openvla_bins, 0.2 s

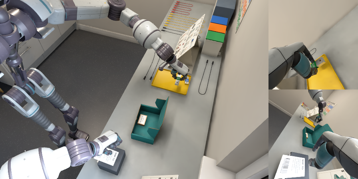R -103 290 958, 23 61 76, 66 -67 34, 19, tips 21 30 153, 23 86 155, 8 54 93. L 304 -79 1306, 8 44 89, -95 -24 20, 9, tips 22 -37 152, 24 -77 154, 9 -56 78. Base. Camera 1878, -1 -61 -79

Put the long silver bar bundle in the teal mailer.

128 128 128 128 128 128 42 128 128 128 128 128 128 128 128 128 124 130 126 128 132 134 0 128 128 128 128 128 128 128 128 128 128 128 128
